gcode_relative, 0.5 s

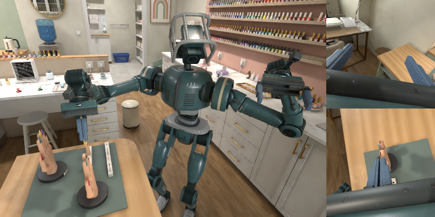R 629 -131 273, 39 42 -82, 74 -68 0, 1. L 378 423 444, 97 11 -23, 10 -99 -2, 110. Base. Camera 957 333 652, -79 -40 -46, -47 88 3

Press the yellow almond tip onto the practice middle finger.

T1 G91 G1 X21.2 Y24.4 Z-6.2 A0.4 B0.2 C0.0 S0.3
